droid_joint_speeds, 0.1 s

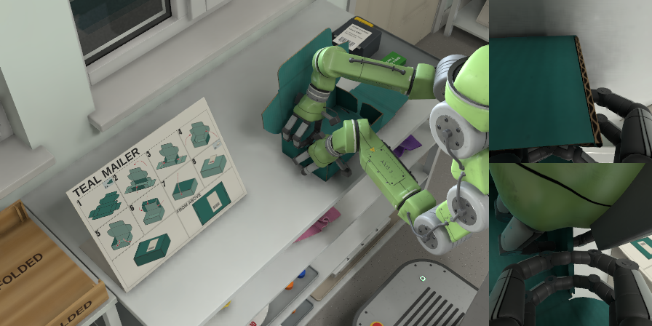R joints -27 9 55 29 53 -97 -35, 521 140 76, 1 44 -90, 0 90 44, 0, tips 19 -5 127, 18 6 129, -18 8 130, -18 -4 128. L joints -14 -30 37 93 13 -77 -54, 491 131 30, 58 0 -82, 1 100 0, 12, tips 19 15 127, 18 -12 128, -18 -11 125, -18 17 128. Torso joints 713. Base. Camera -204 1071 1370, 46 -46 -76, -71 -70 0

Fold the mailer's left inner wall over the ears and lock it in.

[0.00, 0.00, 0.00, 0.00, 0.00, 0.00, 0.00, 1.00, 0.000, 0.000, 0.000, 0.000, 0.000, 0.000, 0.000, 0.000, 0.000, 0.000, 0.000, 0.000, 0.00, 0.00, 0.00, 0.00, 0.00, 0.00, 0.00, 0.80, 0.000, 0.049, 0.024, 0.000, -0.044, 0.010, 0.000, -0.049, 0.020, 0.000, 0.049, 0.009, 0.000, 0.000, 0.000, 0.00]
